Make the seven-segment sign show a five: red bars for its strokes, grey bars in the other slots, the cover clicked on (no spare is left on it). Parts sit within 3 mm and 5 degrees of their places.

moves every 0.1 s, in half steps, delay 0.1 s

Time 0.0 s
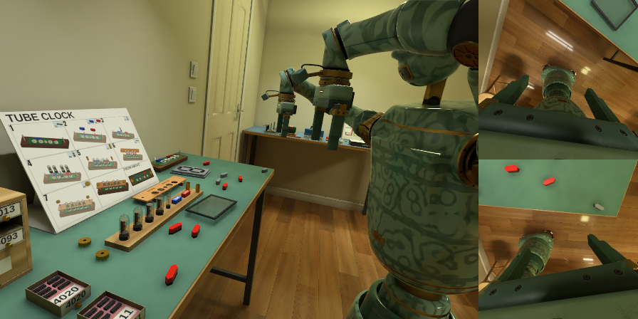C514 R544536524501600500499500600110e603501561 L549524403501600499498501600110e570472335

hold
R502498499 L502500499 B501499500
B502498499
R500500500 B505496497
B507493495
B509490493
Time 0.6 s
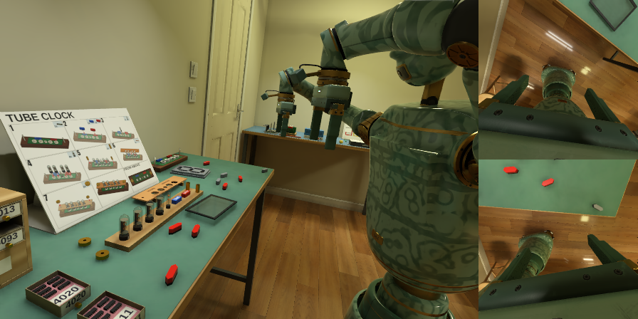C514 R543536526501600500499500600110e602501563 L547524406501600499499501600110e568472337

B512489492
B514487491
B516485490
B518482489
L501498502 B520481487
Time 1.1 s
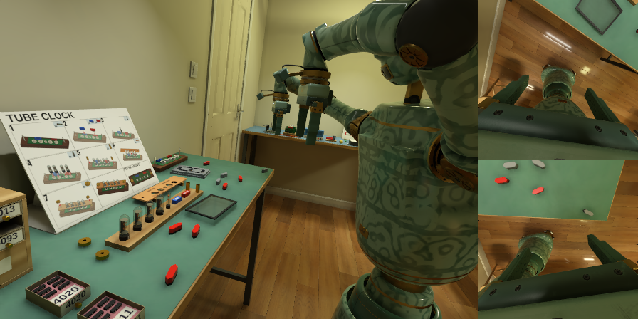C514 R539536537501600500503500600110e599501572 L539524417501600499502501600110e557473348

B521479486
B522478485
B524477485
B525476484
B526474483
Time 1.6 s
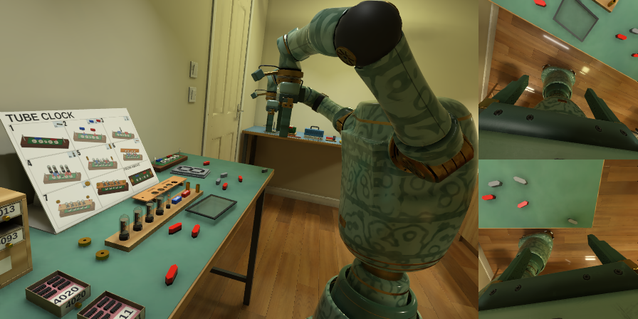C514 R533536555501600500508500600110e595501586 L526524435501600499508501600110e540472365

B526473482
B527473482
B527473482
B528473482
B528473482
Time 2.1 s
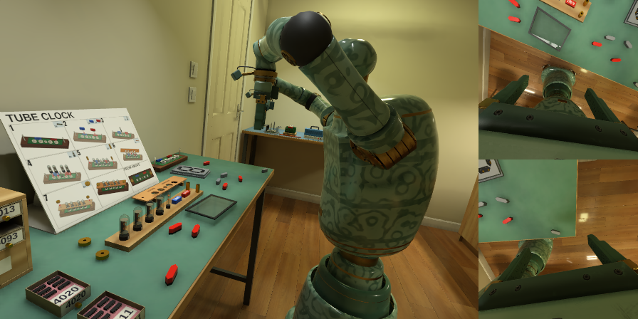C514 R527536577501600500515500599110e591501604 L512524458501600499514501599110e522472387

B527474483
B526474483
B526475483
B525476483
B524477484
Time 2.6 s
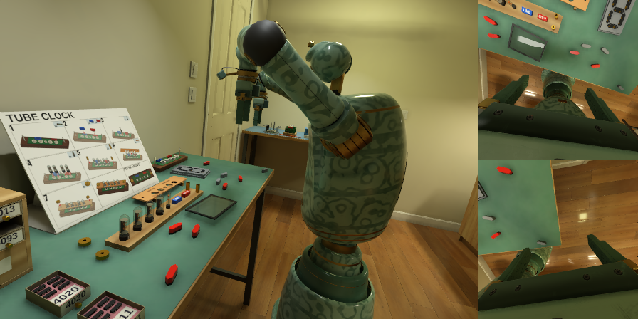C514 R523537598501600500521500598110e589501621 L500524480501600499521501598110e505472408

B522478486
B521479487
B519481487
B517483488
B515485490
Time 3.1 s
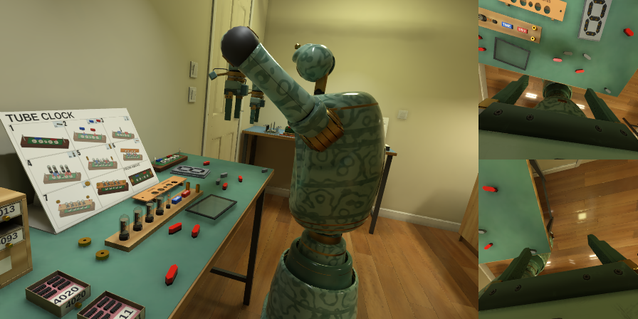C514 R521537615501600500526500596110e588501634 L492524498501600499525501597110e494472426

B514487492
B512489493
B509491494
B507493495
B505496497
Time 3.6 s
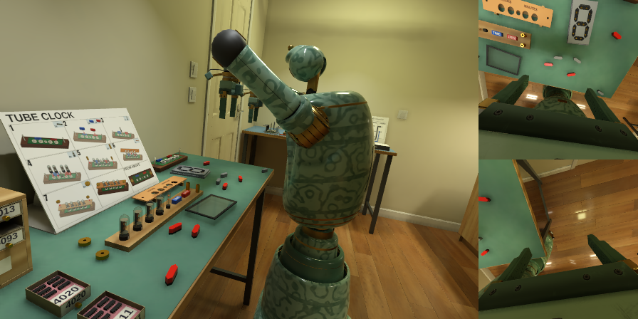C514 R520537624501600500529500596110e587501641 L488524508501600499528501596110e488472436

hold
hold
hold
hold
hold
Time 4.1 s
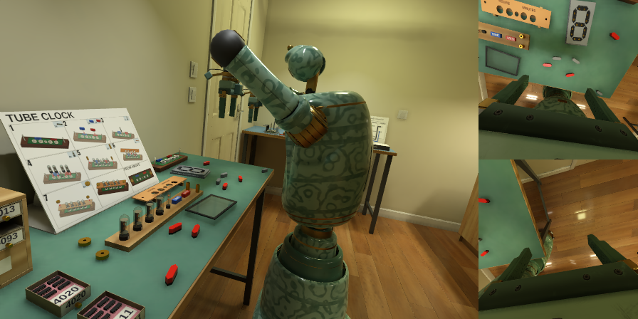C514 R520536624501600500529500596110e587501641 L488524508501600499528501596110e487472436

hold
hold
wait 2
E505501
E526502
E558505
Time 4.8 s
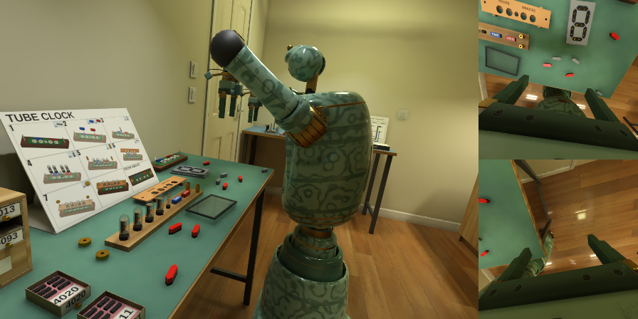C514 R520536624501600500529500596110e587501641 L488524508501600499528501596110e487472436

E587508
E602510
E596509
E571506
hold
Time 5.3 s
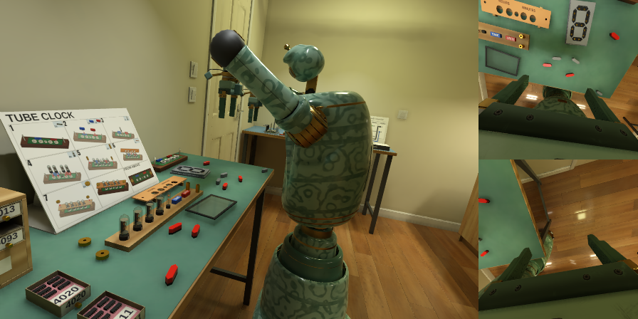C514 R520536624501600500529500596110e587501641 L488524508501600499528501596110e487472436

hold
hold
hold
hold
hold
R498502496500498500460 L500502500500502500460
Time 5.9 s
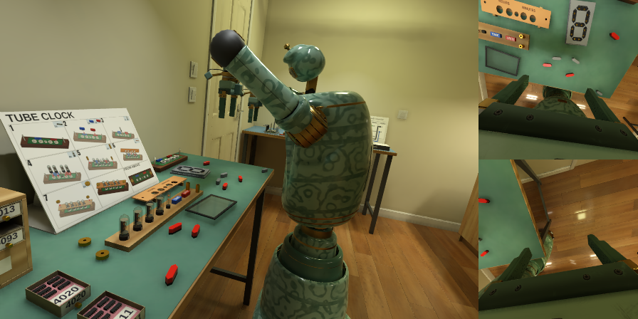C514 R520536624501600500529500596110e587501641 L488524508501600499528501596110e487472436

R481512479500484500460 L500514500500516500460
R460524458500470500460 L500530498500530500460
R444534442500464500464 L498544496500536500464
R435538435500462500500 L498554498500538500500
R433540433498462502500 L498558498500538500500
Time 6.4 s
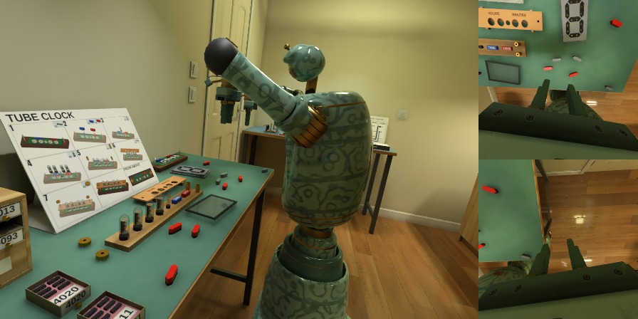C514 R509543613501600500504499600034e574497640 L487533508501600499551501586034e482480437

R433542433498462502500 L498558498500538500500
R433542433498462502500 L498560498500538500500
R433540431498462502500 L498560498502538500500
R433540431498462502500 L498560498502538500500
R433540433500462502500 L498558498500536502500
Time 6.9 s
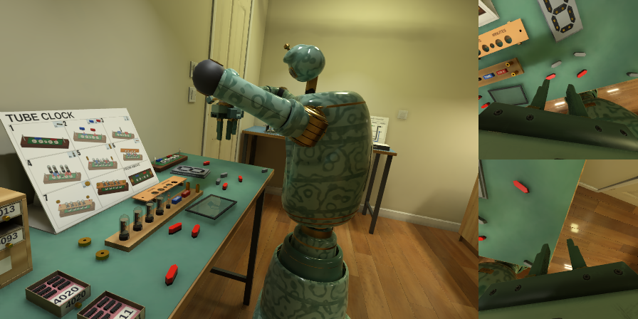C514 R491554596501600500470501595034e552497633 L487549508501600499578500563034e476495436

R433542433500462502500 L500558500500536502500e482564503
R433542433498462502500 L500558500500538500500e484568501
R435544433498462502500 L498560498500538500500e490560500
R437546434500462504500 L498560498500538500500e492560496
R444556440500462504500 L500560498502538500500e496560496
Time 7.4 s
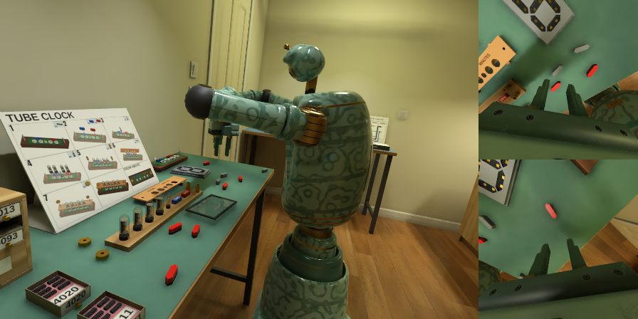C514 R473566578501600500439501579034e530504621 L486565507500600499595500532034e473511437

R450568452498464502500 L498558498502536500500e498560496
R469562469498464502500 L498552500500536502500
R487552486500464502500 L500546500500538502500
R496526498500478504500 L500532500500538502500
R500508500500492502500 L500522498500534500500
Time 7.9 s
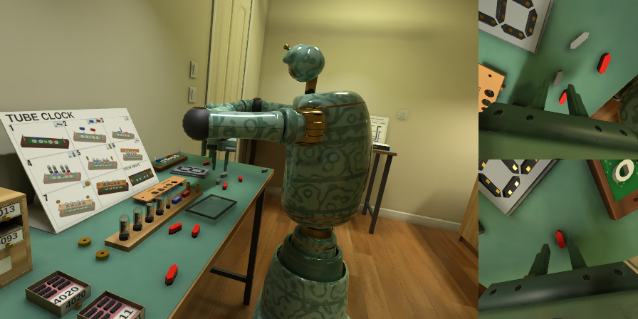C514 R466580571500600500418501557034e523516614 L486579507500600500600500497034e472524436

L500512498502522500500
hold
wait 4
L502498500
hold
hold
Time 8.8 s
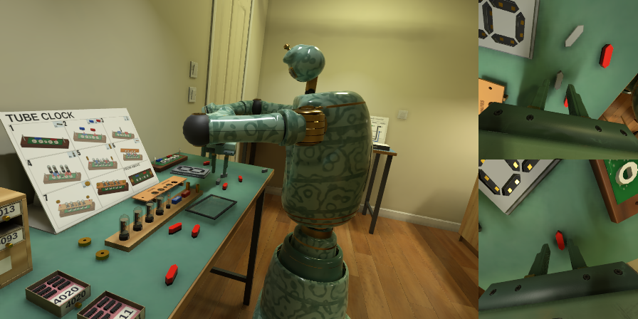C514 R466580571500600500418500557034e523516614 L486580507500600500599500488034e473527436

hold
R500516504500502500500 L504520496
R498534510 L504538494498500500500
R498536508500502500500 L502538496
R500524502 L502526500
R502514498 L502514500
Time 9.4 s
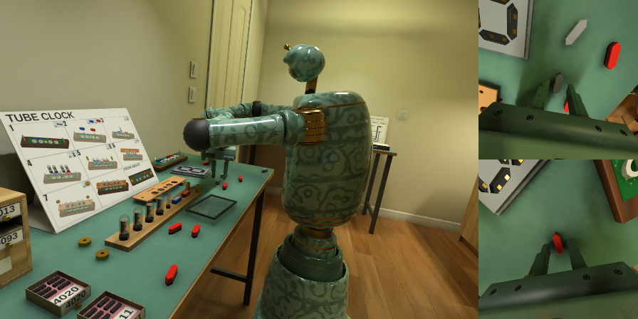C514 R466586573500600500419500558034e523520615 L486587506500600500599500488034e473531436

R502508500 L502508498
hold
R500500500 L500500500
R502498498500500502475 L500498500500500500475
R502500498
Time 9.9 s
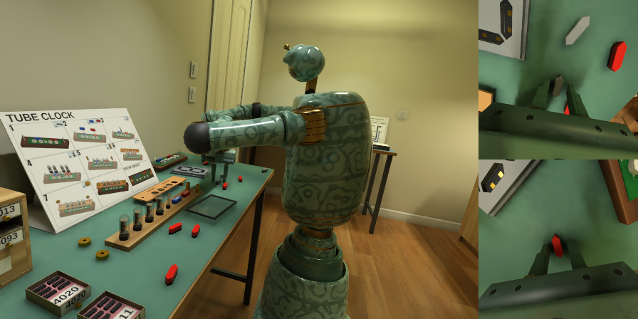C514 R466588572500600500419500558034e523520615 L486589506500600500599500488034e474532435

R500500500500500500500 L500500500
hold
hold
R502500500500500500495 L502500500500500502495
R502500500500500500504 L502500500500500502504
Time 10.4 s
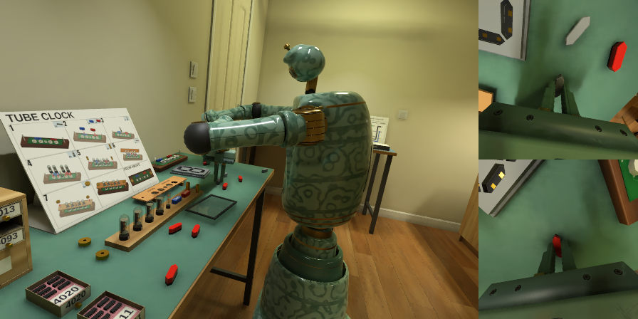C514 R466588572500600500418500558013e523520615 L486589506500600500599500488013e474532435

hold
hold
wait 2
L500490500500494500500
L500480500500488500500
L500470500500478500500
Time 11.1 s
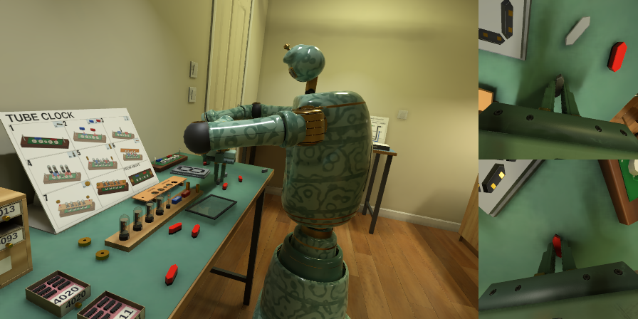C514 R466588572500600500419500558013e523520615 L486587506499600500600501491013e473530436

L500466500500470498500
L496462504500464498500e496470502
L488462508500464500500
L483464515500464500500
L477470519502464500500
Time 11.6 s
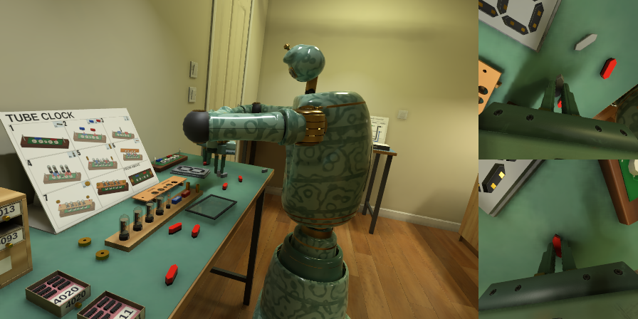C514 R466588572500600500419500558013e523520615 L484578507500600499598500520013e472522437

L473478521502464500500
L469484521500464500500
L467488523500462500500
L467492523500464500500
L465496523500464502500
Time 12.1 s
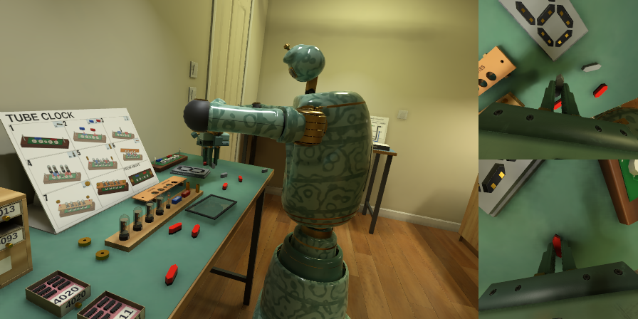C514 R466588572500600500418500558013e523520615 L477574513501600500587500549013e472517441

L465498523502464502500
L465500523502464500500
L467500525500464500500
L467502525500462500500
L467506523500462502500
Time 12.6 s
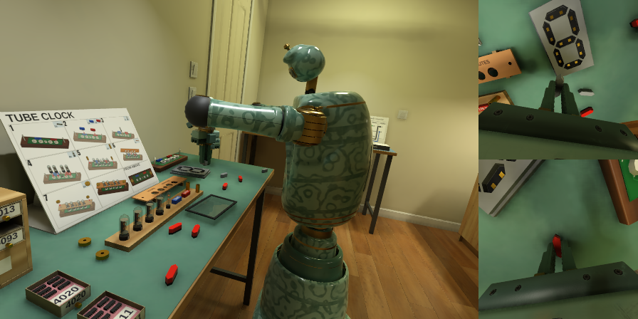C514 R466588572500600500418500558013e523520615 L467574520501600499563500577013e471514449

R500500500 L469510521502464502500
L475512519502464500500e501510520
L481516513500464500500
L488518508500464500500
L494516504500464500500
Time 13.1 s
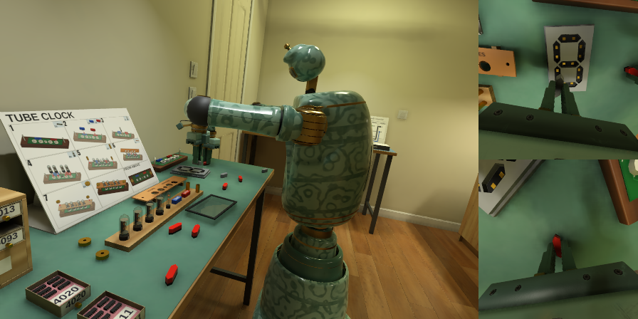C514 R466588572500600500418500558013e523520614 L460577525500600499533500594013e471515454

L498512502502466500500
L500506500502478500500
hold
hold
hold
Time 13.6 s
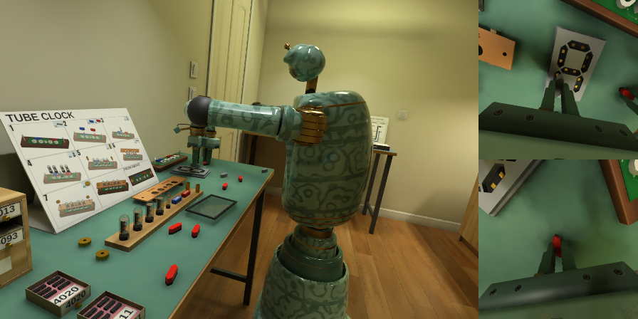C514 R466588572500600500418500558013e523520614 L459580525501600500514500599013e471515454

L504510498498500490500
L506520494497500482500
L506522494497500486500
L502518498
L498512500
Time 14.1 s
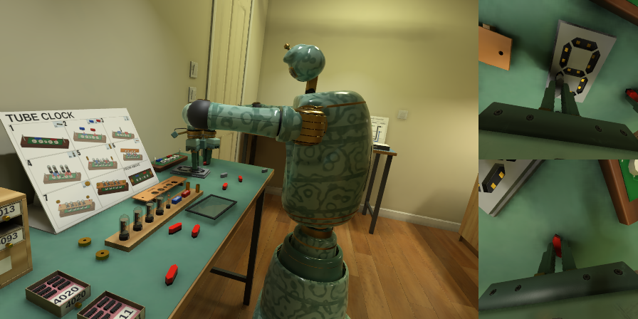C514 R466588572500600500418500558013e523520614 L460584524509600499514500599013e472519455

L496508500500500502500
L500508500502500510500
L502510500503500518500
L502508500503500514500
L502502500
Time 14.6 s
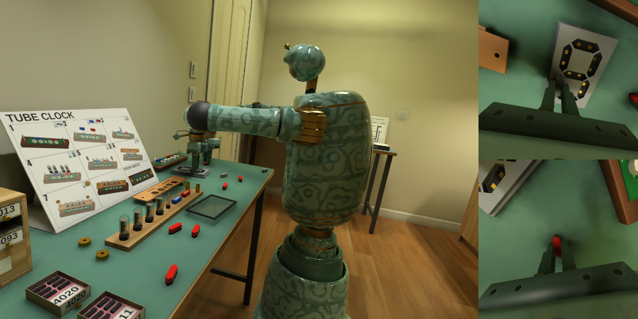C514 R466588572500600500418500558013e523520614 L460587524501600500514500599013e471519454

hold
hold
L500498500500500500511
hold
hold
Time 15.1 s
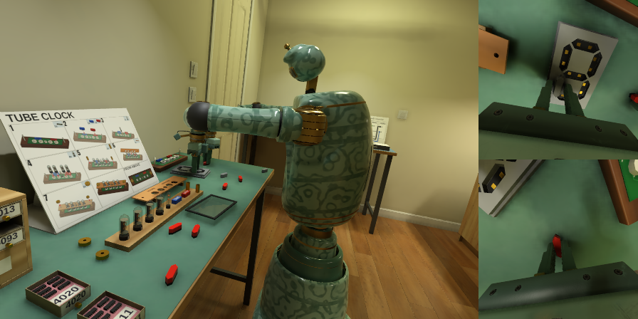C514 R466588572500600500418500558013e523520614 L460587524500600500514500599024e471520454

hold
R500494500 L502494500
R500466498500498500500 L502464496500496500500
R500434492500492500500 L504432488500490500500
R495418470500486500500 L510420460500478500500
R488422444500480500500 L513430427500466500510
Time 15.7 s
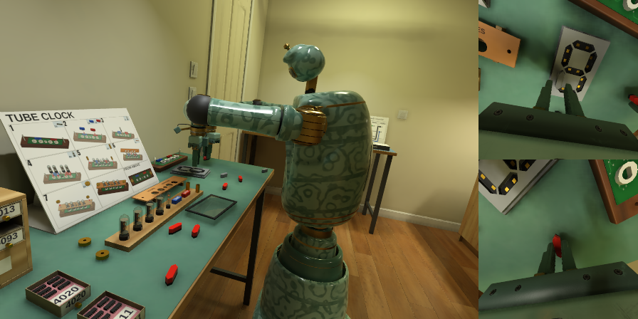C514 R465577570500600499415500553013e522514613 L460575521500600500506500600024e472511450

R479446419500476500500 L514458403500462498500
R474472403500476500500 L518482391500460498500
R472490395500476500500 L519494387500460498500
R472500395500476502500 L519498385498460498500
R474516399500476502500e464512411 L519500385498462498500
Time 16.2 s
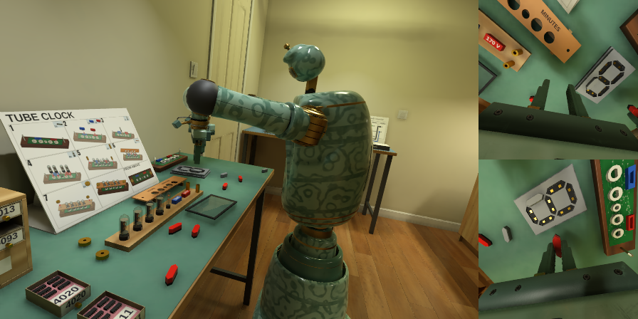C514 R458570545501600500406501533013e511511594 L465569493500600501470499595034e477504422

R476532409500476502500 L519502385498462498500
R483544439500476502500 L519502385500460498500
R493546470498478502500 L519500385500460500500
R498532492498486502500 L521500385498460500500
L519502385498460498500
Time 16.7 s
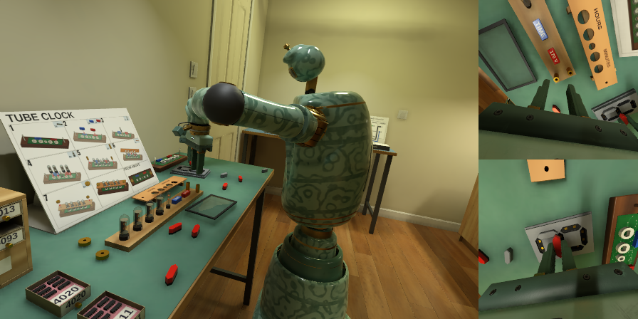C514 R454579531500600500401500515013e507518580 L470569463500600501438499579034e494507395

L519502385498462498500
L519502383498462498500
L519500385498460500500
L519500385498460500500
L519502383498460500500
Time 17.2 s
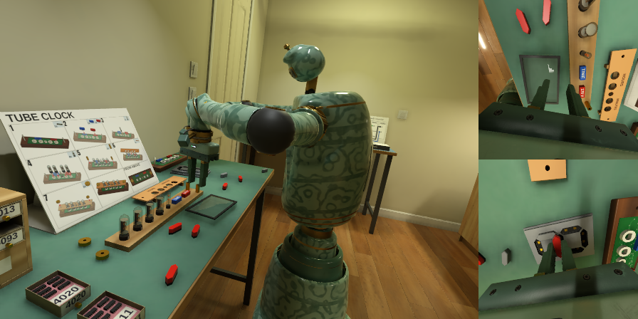C514 R454579531500600500401500514013e507519581 L475569433500600501415499552034e520518377

L519506385498460498500
L520520389498460498500
L518534397498462498500
L511546429498462500500e554528496
L505550464498462500500e528522499
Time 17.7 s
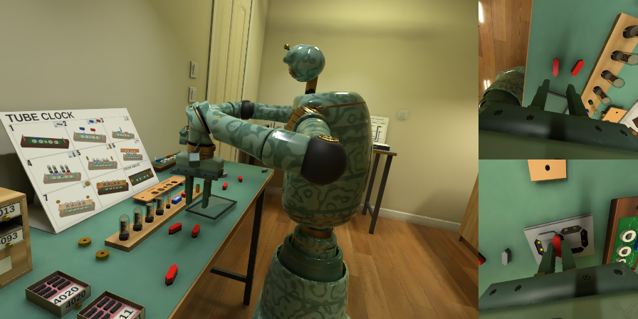C514 R454579531500600500401500514013e507519581 L479574409500600501403500522034e539526372

L501534486498476500500
hold
hold
hold
R498504510
R495510518498502500500 L502502500
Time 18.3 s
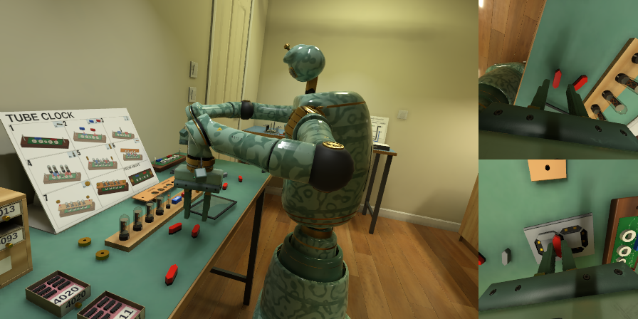C514 R454579531500600500401500514013e507518580 L479580406500600500400500508034e543528372

R497512514490502500500 L504520500
R498510506482502503500 L508538500
R500510500486500503500 L506536500
R502514500 L504524500
R500510502 L502514500
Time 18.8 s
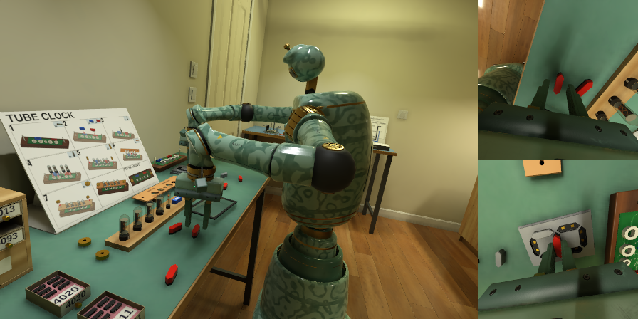C514 R453583534499600491401500515013e508523586 L480586406500600500400500509034e544529372

R500506504502500500500 L500508500500498500475
R502508502510500500500 L500504500
R502510500518500497500
R500508498514500497500
R500502498506500500500
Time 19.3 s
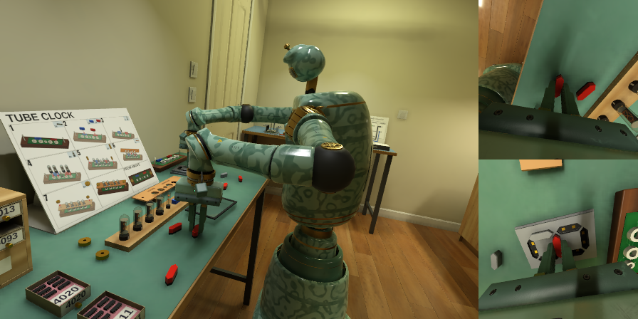C514 R453585534500600499401500515013e507523582 L480588406500600500400500508013e544529372

L500502500500500500495
L500502500500500500504
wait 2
R500498500
R500496500500500500511
hold
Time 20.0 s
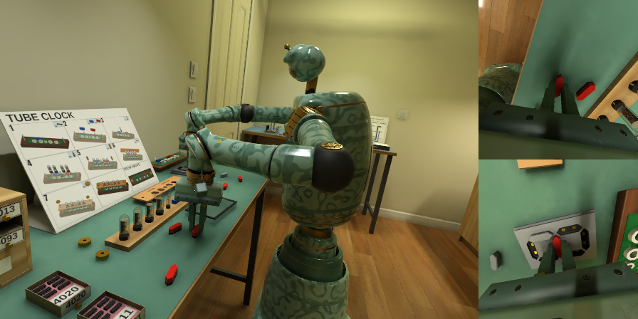C514 R453585534500600500401500515022e507522581 L480588406500600500400500508013e543529372

hold
hold
R502494500 L500496500
R504468500 L500466502500506500500e500502500
R512438500500498500500 L500434508500512500500e498496498
R540426494500494500500 L495416530500520500500e474482499
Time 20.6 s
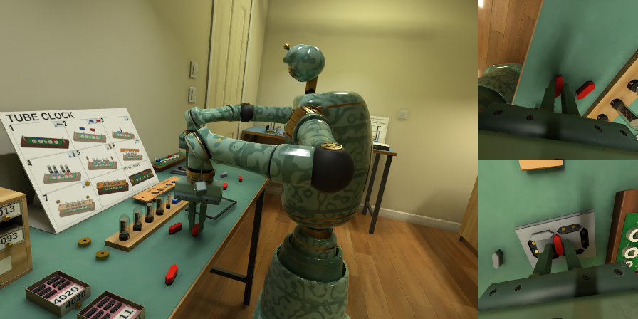C514 R454581534500600500401500515024e507518583 L480584406500600500401500511013e543529372

R568432487500490500510 L488420557500530500500
R589456482500488500500 L479442581500536500500
R603480480500488498500 L474468599500536500500
R609494480500488498500 L472488607500536500500
R609498480500488498500 L470496607500536500500
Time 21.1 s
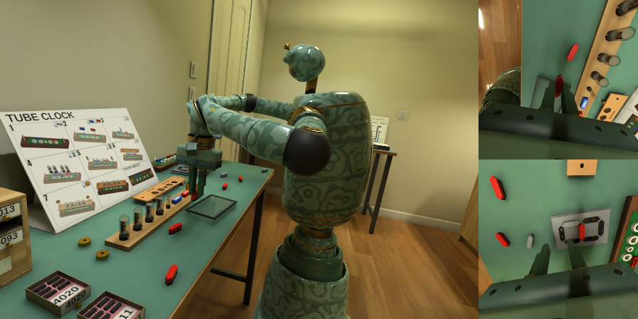C514 R474569530499600500400499506034e511509593 L475569425500600499407500538013e523519375

R611502479500490498500 L472498607502536500500
R611506477500490496500 L472498609502536500500e402456556
R607520480500488496500 L472500609502536502500
R595534482500488498500 L470498607502536502500
R566546487500490498500 L470500607502536500500
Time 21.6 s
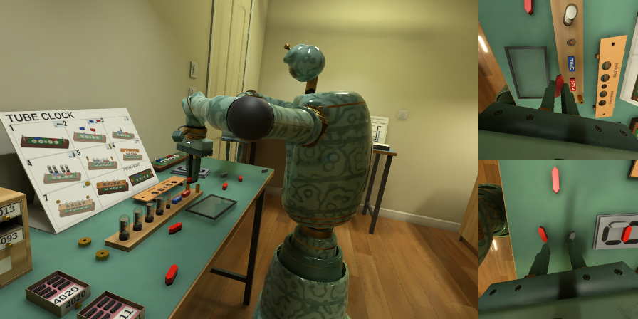C514 R502572524499600500400499495034e512507595 L467569453500600499425501566013e498508391

R532548493500490498500 L470498607502536502500
R512532496 L470500609502536502500
L470498609500536502500
L472498607500536502500
L470498607502536502500
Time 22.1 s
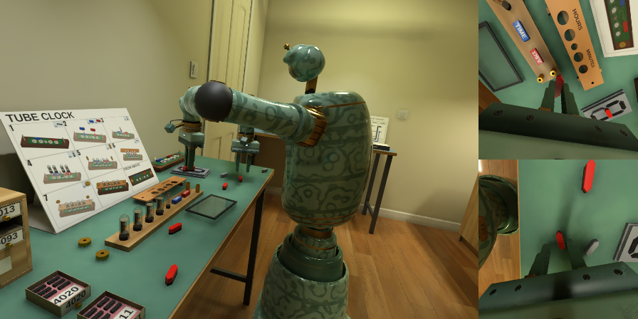C514 R508579523500600500401500490034e511511593 L459569482501600499451501587013e480505417

L470500607502536502500
L470500607502536502500
L470500607500536502500
L470504605502536502500
L472524599502536502500
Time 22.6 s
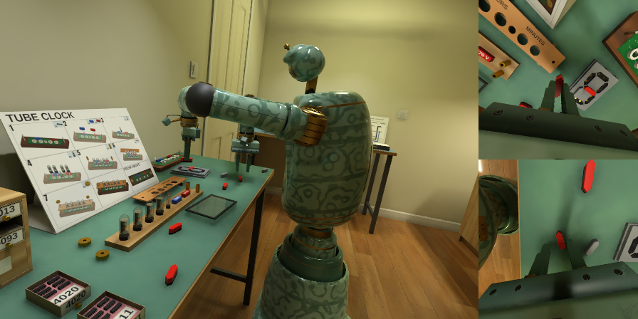C514 R508579523500600500401500490034e511511593 L451569510501600499482501598013e472508445

L474542587502536502500
L482552557500536502500
L491550524500532502500
L496532504502520502500
L498512500502508502500
